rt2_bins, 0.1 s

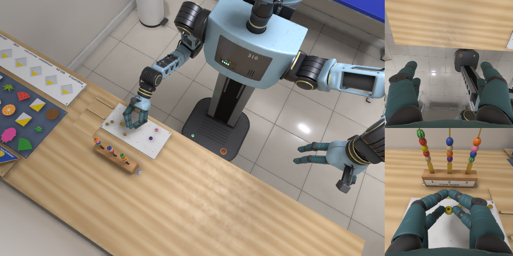R 453 -296 99, 84 1 -54, 0 -100 0, 0, tips 19 -7 130, 19 6 130, -19 14 131, -19 -15 131. L 404 342 456, 0 0 -100, 0 -100 0, 112, tips 19 66 131, 19 -66 131, -19 -66 131, -19 66 131. Base. Camera 716 68 1078, -36 -12 -93, -47 88 6

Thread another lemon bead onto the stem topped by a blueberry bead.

0 139 128 142 128 128 127 255 128 128 128 128 128 128 128 128 128 128 128 128 128 128 128 128 128 128 0 128 128 128 128 128 128 128 128 128 128 128 128 128 128 128
